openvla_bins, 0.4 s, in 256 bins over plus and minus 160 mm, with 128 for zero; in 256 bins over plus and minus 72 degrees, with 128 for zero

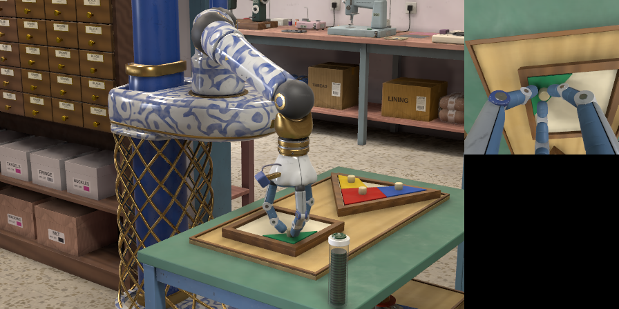R 117 140 1507, 0 97 25, -28 -24 93, 20, tips 0 -16 146, 16 10 146, -17 11 146. Base. Camera 578, -1 -97 -26

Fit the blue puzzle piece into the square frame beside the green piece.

144 101 139 128 128 128 58 128 125 128 129 129 128 128 128 128 128 128 128
